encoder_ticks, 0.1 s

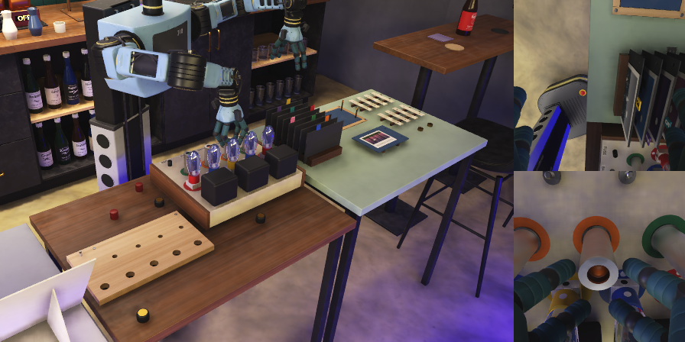R joints 100 14 -113 117 81 -70 39, 345 2 139, 13 -2 -99, 42 91 4, 37, tips 18 -26 131, 19 26 131, -19 16 128, -19 -15 128. L joints 101 90 -85 117 -83 104 6, 372 400 304, 0 0 -100, 93 -37 0, 112, tips 19 66 131, 19 -66 131, -19 -66 131, -19 66 131. Torso joints 732. Base. Camera 971 -1296 952, -32 78 -54, 91 41 7
3183,2204,762,3377,2975,1249,2496,37,18,-26,131,19,26,131,-19,16,128,-19,-15,128,3198,3074,1080,3379,1108,3234,2114,112,19,66,131,19,-66,131,-19,-66,131,-19,66,131,732,0,0,2048

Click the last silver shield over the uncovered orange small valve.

3193,2220,800,3355,3057,1222,2433,38,18,-27,131,19,27,131,-19,25,131,-19,-24,131,3198,3074,1080,3379,1108,3234,2114,112,19,66,131,19,-66,131,-19,-66,131,-19,66,131,732,0,0,2048
